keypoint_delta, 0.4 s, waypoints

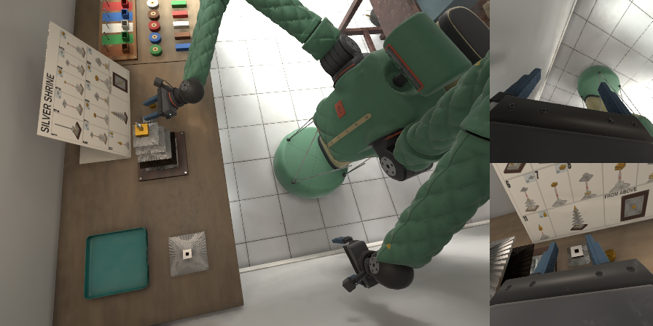R -311 783 450, -87 47 -15, -17 0 99, 54. L 393 750 -81, 0 100 0, -38 0 93, 110. Base. Camera 880, 8 95 30, 100 -9 0

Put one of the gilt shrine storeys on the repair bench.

R570361458499501500500501500 L500500500
